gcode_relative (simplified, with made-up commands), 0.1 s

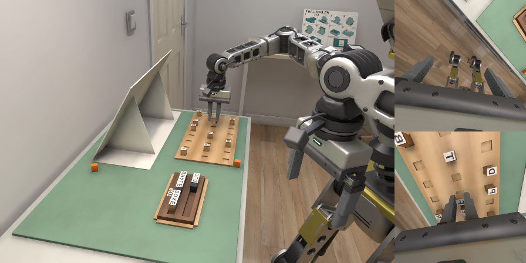R 302 -495 61, 0 0 -100, 87 -50 0, 17. L 381 135 238, 0 0 -100, 0 -100 0, 110. Base. Camera 703 431 570, -30 -82 -49, -95 32 3

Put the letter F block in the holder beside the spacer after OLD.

T1 G91 G1 X8.4 Y14.3 Z7.9 A0.0 B0.0 C0.0 S0.0
